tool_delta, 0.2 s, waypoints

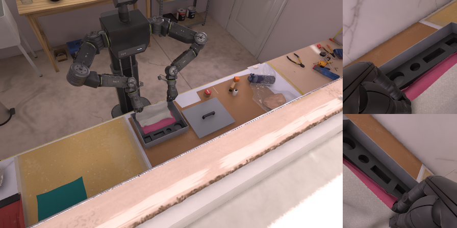R -126 1103 772, 3 100 2, 49 0 -87, 0, tips 12 37 105, 20 43 106, 4 41 106, -11 38 102, -23 40 92. L 55 1103 863, -24 97 -11, -43 0 90, 0, tips 13 -35 106, 17 -42 105, 4 -39 106, -10 -38 102, -23 -40 92. Base. Camera 1248, 6 83 56, 100 -7 0

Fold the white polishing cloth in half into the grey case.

R501512464t501514495i498491497m500495497r500500500l500500500 L509488464500501500501t501485495i500508497m500504498r500499500l500500500 B500500500
